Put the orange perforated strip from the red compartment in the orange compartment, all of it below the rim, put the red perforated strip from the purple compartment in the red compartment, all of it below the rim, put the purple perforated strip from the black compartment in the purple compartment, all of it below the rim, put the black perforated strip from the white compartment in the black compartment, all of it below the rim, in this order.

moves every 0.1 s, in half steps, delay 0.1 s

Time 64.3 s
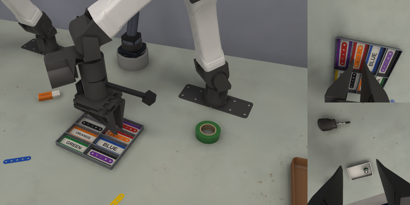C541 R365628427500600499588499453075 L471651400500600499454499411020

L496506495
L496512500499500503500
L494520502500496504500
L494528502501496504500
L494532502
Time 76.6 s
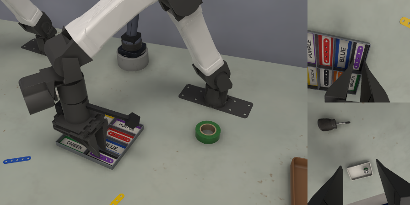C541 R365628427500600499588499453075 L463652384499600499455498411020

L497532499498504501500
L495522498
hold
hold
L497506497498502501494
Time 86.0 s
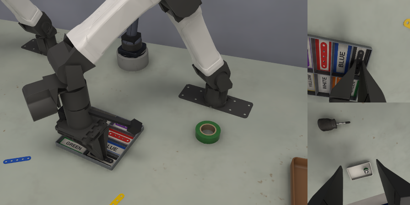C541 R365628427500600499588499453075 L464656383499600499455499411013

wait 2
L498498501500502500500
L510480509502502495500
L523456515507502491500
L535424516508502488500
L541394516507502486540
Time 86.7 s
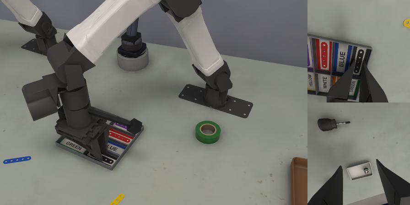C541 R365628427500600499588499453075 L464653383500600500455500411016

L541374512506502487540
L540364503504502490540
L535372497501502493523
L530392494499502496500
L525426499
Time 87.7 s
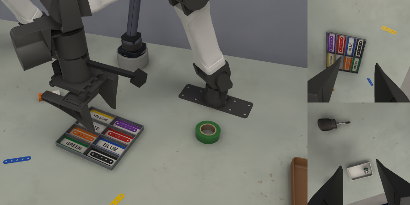C541 R365628427500600499588499453075 L468624382500600499456500410075

hold
hold
hold
hold
hold
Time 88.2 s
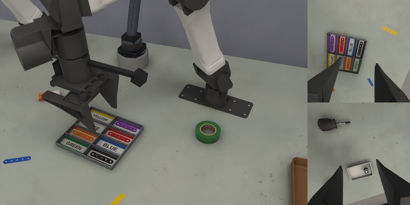C541 R365628427500600499588499453075 L469624382501600500455500410075

hold
hold
hold
hold
hold
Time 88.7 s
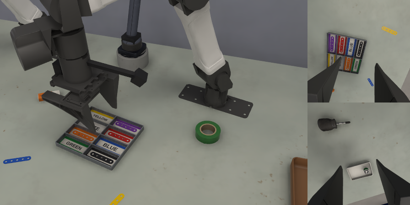C541 R365628427500600499588499453075 L469624382501600500455500410075

done
